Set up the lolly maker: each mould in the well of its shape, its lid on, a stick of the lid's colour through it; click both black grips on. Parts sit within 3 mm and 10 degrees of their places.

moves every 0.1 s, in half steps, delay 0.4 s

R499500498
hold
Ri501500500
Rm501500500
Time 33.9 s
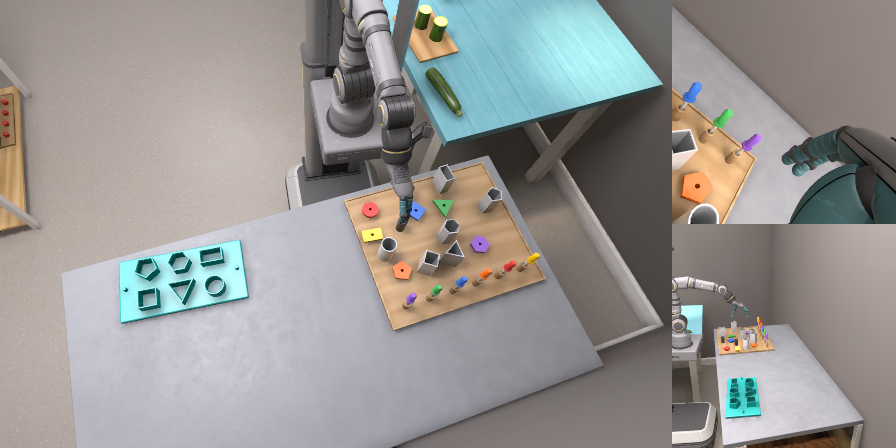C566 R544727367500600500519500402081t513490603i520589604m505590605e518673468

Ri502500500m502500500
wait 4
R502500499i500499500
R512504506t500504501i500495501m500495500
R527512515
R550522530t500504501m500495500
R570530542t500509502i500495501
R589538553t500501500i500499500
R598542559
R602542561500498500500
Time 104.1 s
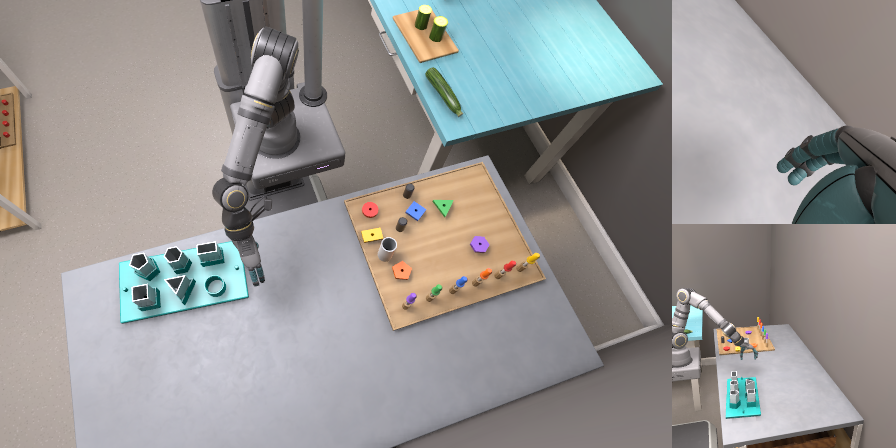C566 R465762338499600500528500404066t512500605i520579605m505578605e472675429

R632504530
R632504530499498498500e568512526
R632504530
R630504529
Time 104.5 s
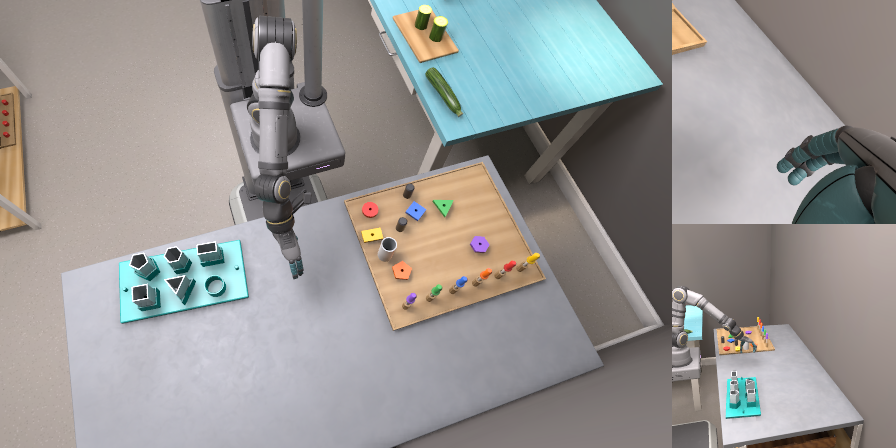C566 R488763343499600500530500405066t512500605i520579605m505578605e474675434

R630504529502498499500
R629504530502496499500
R625504528
R616506527
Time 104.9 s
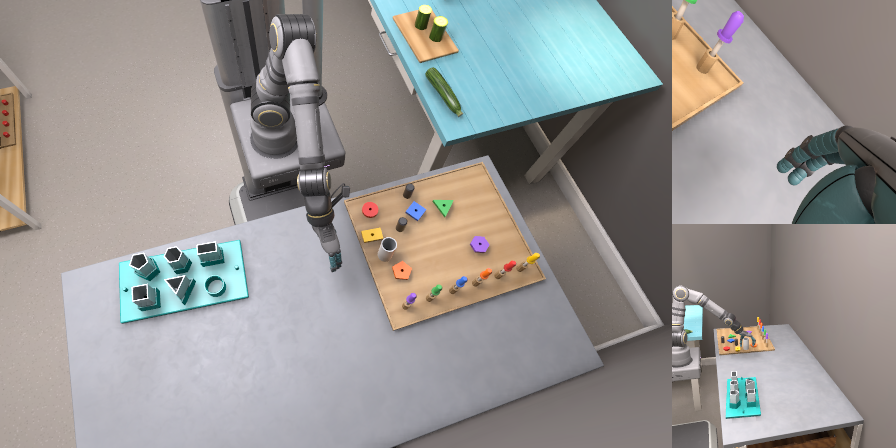C566 R509764348499600499531500405066t512500605i520579605m505578605e483676438

R593504522
R567504515
R535500506
R514500502
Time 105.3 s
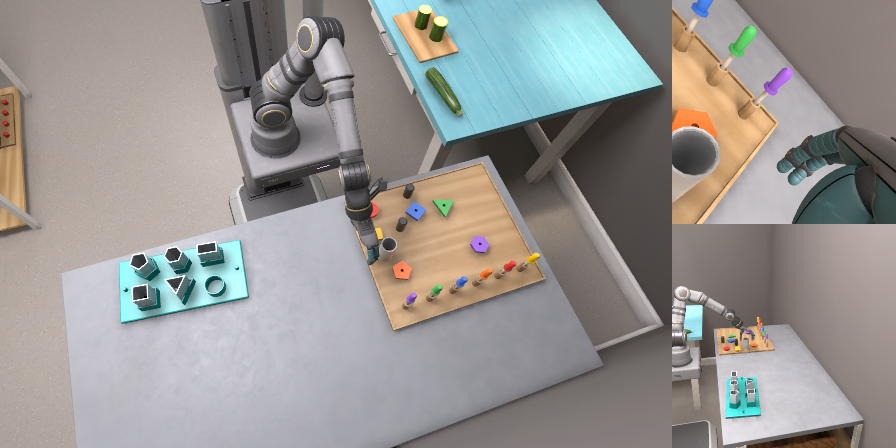C566 R532764353499600500532500405066t512500605i520579605m505578605e497683443

hold
hold
hold
hold
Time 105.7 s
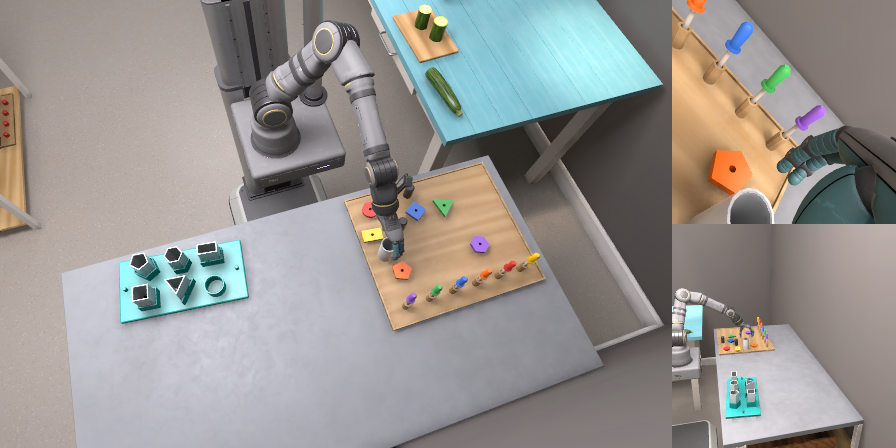C566 R545765357500600500533500405066t512500605i520579605m505578605e505688447

hold
R496500498
R495500496
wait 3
R499512498t500502500i500497500m500497500
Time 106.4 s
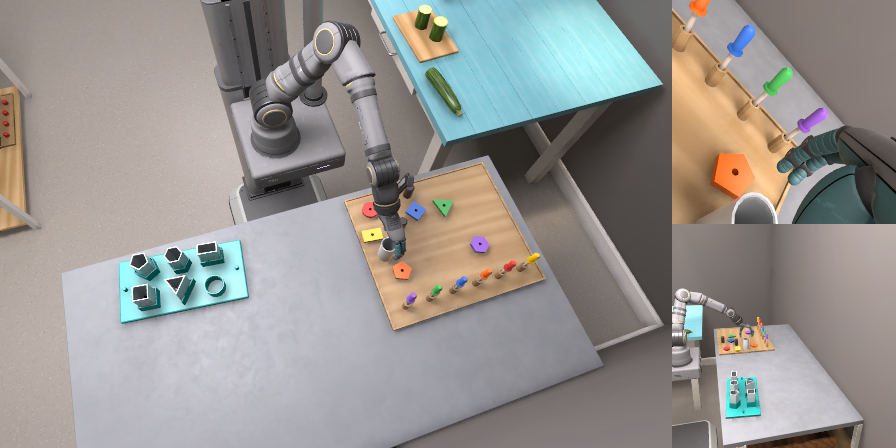C566 R546765357500600500533500406066t512500605i520579605m505578605e505688447

R497526500t500508500i500491500m500492500
R496538498t500512500i500487500m500488500
R497538500t500511500i500488500m500488500
R499532498t500511500i500488500m500488500
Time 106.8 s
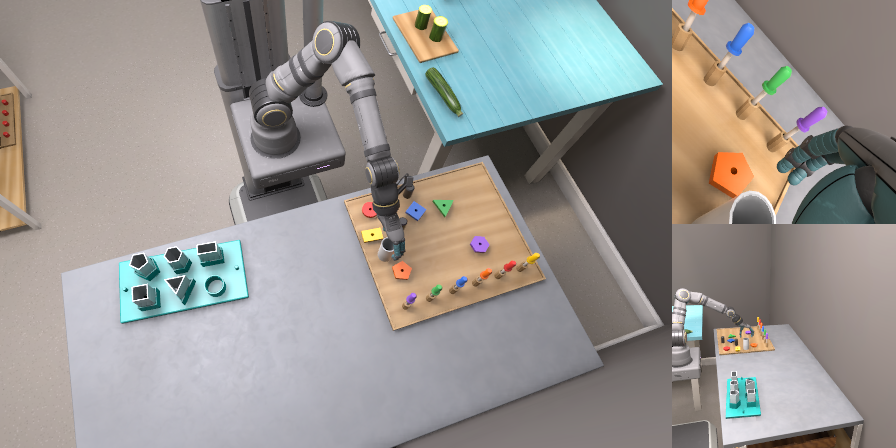C566 R545765357500600500533500406066t512500605i520579605m505578605e505688447

R499524498t500510500i500488500m500488500
Rt500499500i500499500m500499500e506506498
Rt501506499i499499499m500498499
Rt501516497i499495498m500495497
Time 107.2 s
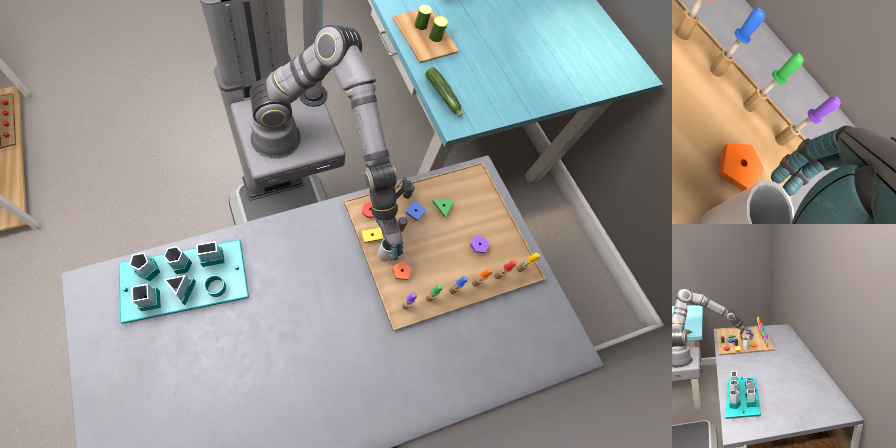C566 R545771357500600500533500406041t513511605i520565605m505565605e506689445

Rt501521496i499491498m500491497
hold
R499498498t501521495i499489498m499489497
R499484498
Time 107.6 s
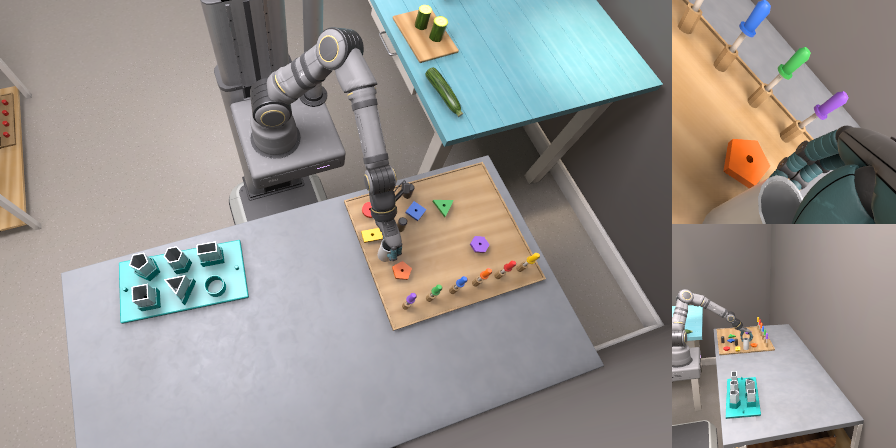C566 R545774357500600500533500406037t513512605i520562605m506562605e507690444

R493466498
R471450492
R441444485
R407452478500502500500
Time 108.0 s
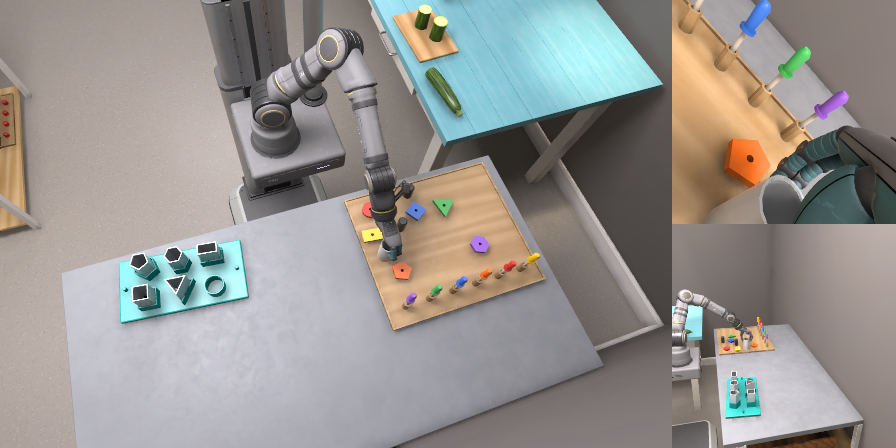C566 R545773357500600500533500406035t513514604i520561605m505562605e507690444

R383466472
R370478468500504500500
R366484469e425464474
R366488469501504502500e425470474
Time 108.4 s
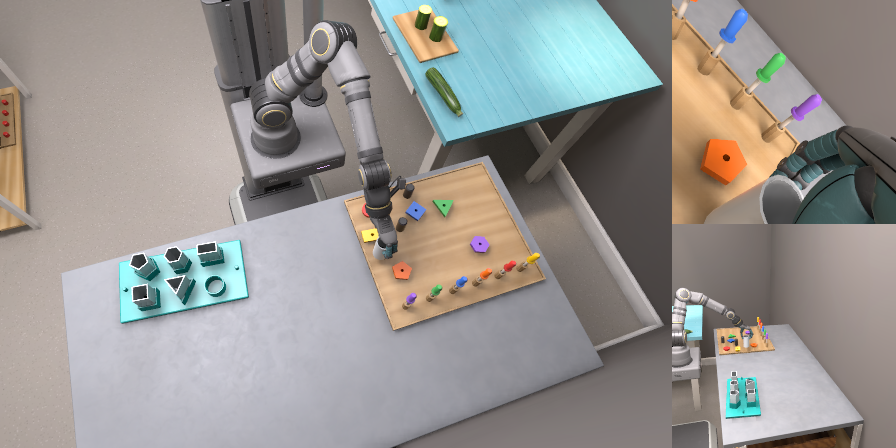C566 R539765355500600500533500406035t513514604i520561605m505562605e503686445

R366490469501504502500e425476474
R364492468500504500500e422480474
R364490468500504500500e426486476
R364490468500504500500
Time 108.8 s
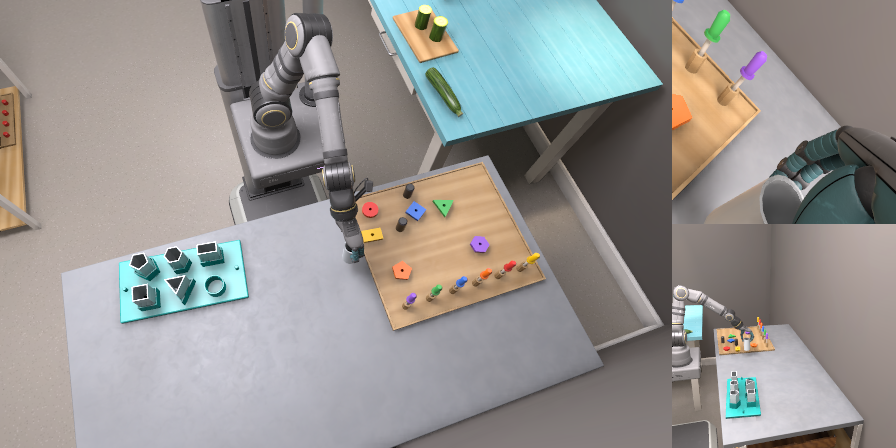C566 R514761349500600500531500405035t513514604i520561605m505562605e486677440

R367490468501504502500
R367490468500504500500
R367490468500504500500
R366490467500504500500
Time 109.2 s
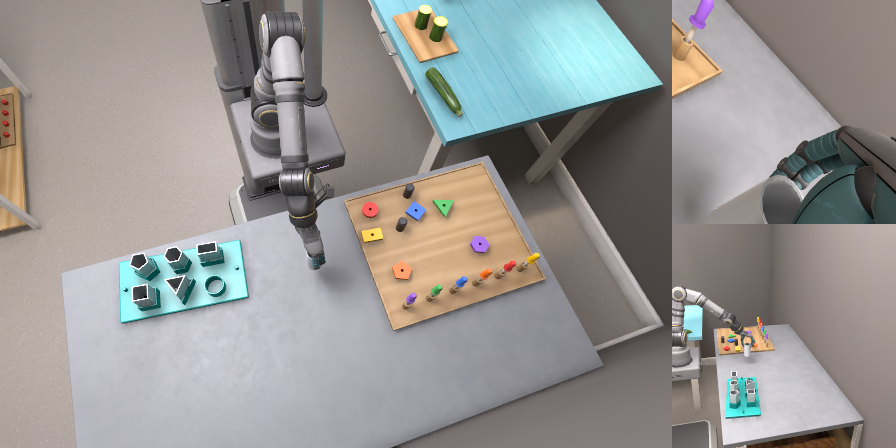C566 R493760344500600500529500404035t513514604i520561605m505562605e475675437

R364492468501504502500
R364492468500504503500
R364494468498504501500e510528424
R368502470498504501500
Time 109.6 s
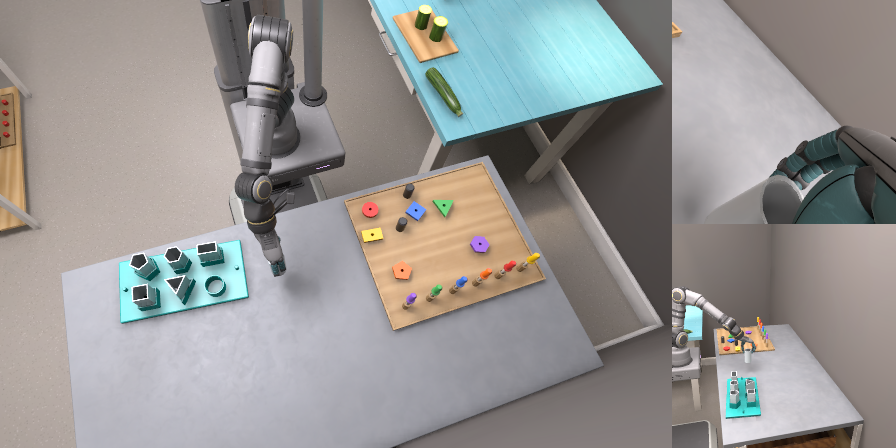C566 R467758338501600500526500404035t513514604i520561605m505562605e471675430

R378512472500504500500
R409524479
R442530487
R474522495
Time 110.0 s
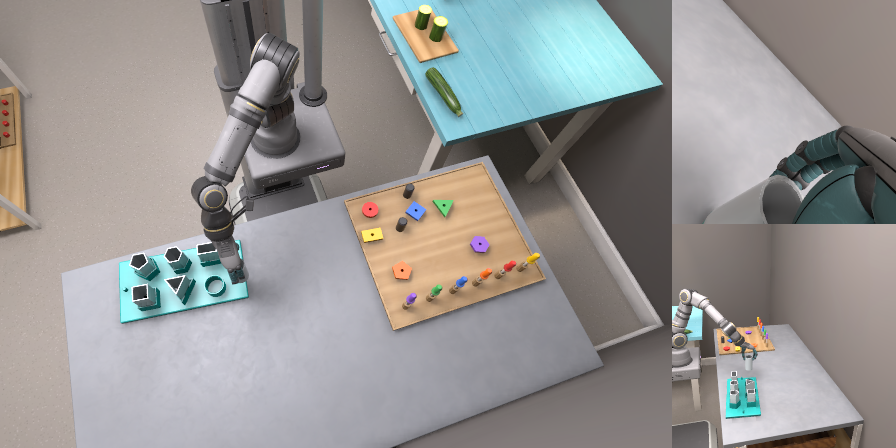C566 R446757333500600500525500403035t513514604i520561605m505562605e473678422

R490512497
hold
hold
hold
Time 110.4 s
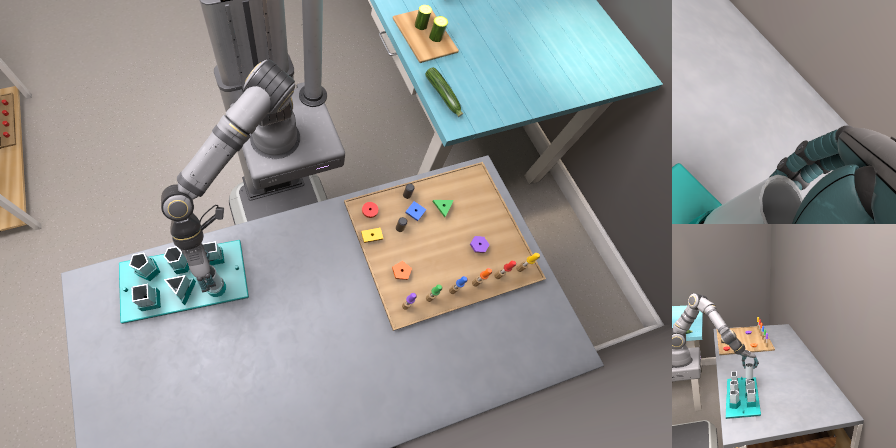C566 R431761330500600501523501403035t513514604i520561605m505562605e470684409

hold
hold
R501498502
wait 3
R501506502499500498500
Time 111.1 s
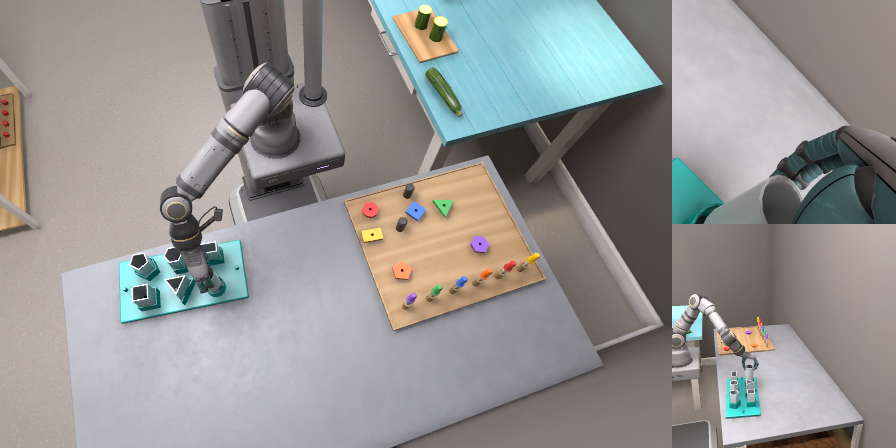C566 R431762329500600500523500403035t513514604i520561605m505562605e470684408

R501512502
R501518502499500498500
R500522500
R502528499
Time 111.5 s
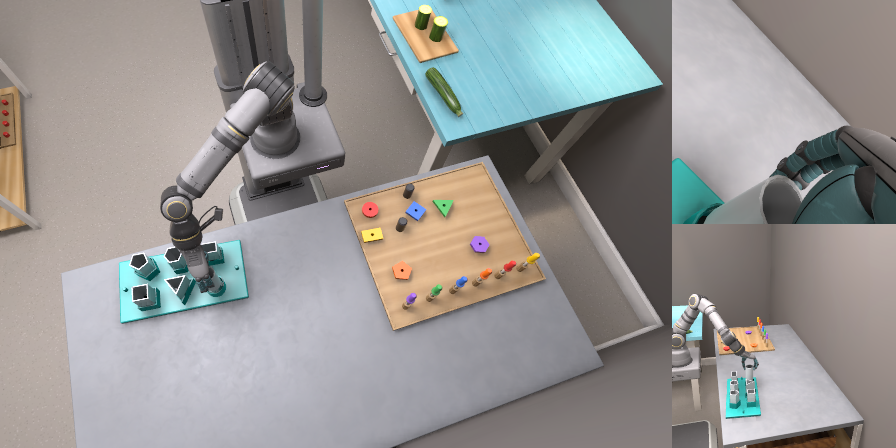C566 R431762330500600500523500403035t513514604i520561605m505562605e470684408

R500532500
R500534500
R500532500
R500526500
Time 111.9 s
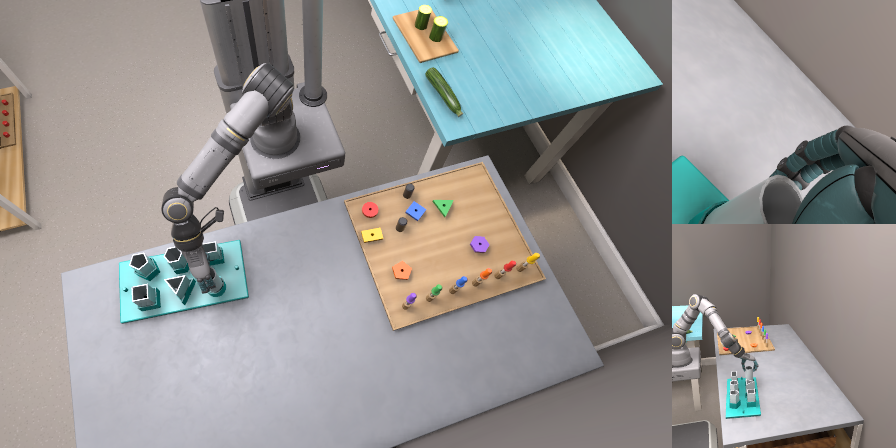C566 R431765330501600500523499403035t513514604i520561605m505562605e469685407

R500520500
hold
hold
hold
